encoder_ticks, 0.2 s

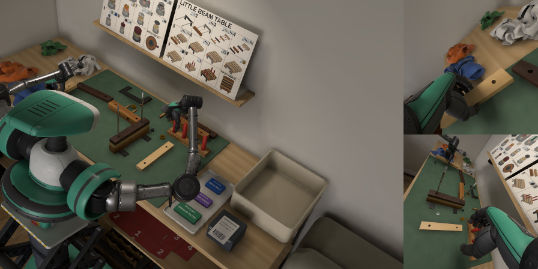R joints 99 47 -58 91 101 -86 -17, 539 -145 1091, 0 0 -100, 45 89 0, 52, tips 15 13 124, 21 80 125, 4 80 125, -13 81 122, -27 83 110. L joints 63 77 -50 92 45 -100 99, 488 564 882, 1 0 -100, 1 -100 0, 33, tips 16 -23 124, 21 -71 125, 4 -71 125, -13 -70 122, -28 -68 109. Torso joints 193. Base. Camera -521 -910 2232, 64 37 -67, 60 -79 14
3178,2583,1391,3085,3199,1071,1859,52,15,13,124,21,80,125,4,80,125,-13,81,122,-27,83,110,2762,2920,1475,3097,2561,915,3177,33,16,-23,124,21,-71,125,4,-71,125,-13,-70,122,-28,-68,109,193,0,0,2048

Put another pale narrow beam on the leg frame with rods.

3178,2584,1391,3085,3199,1071,1859,53,15,13,124,21,81,125,4,80,125,-13,80,122,-27,83,109,2761,2923,1475,3100,2562,915,3178,18,15,-47,117,20,-57,122,4,-65,123,-12,-66,120,-28,-68,109,193,0,0,2048
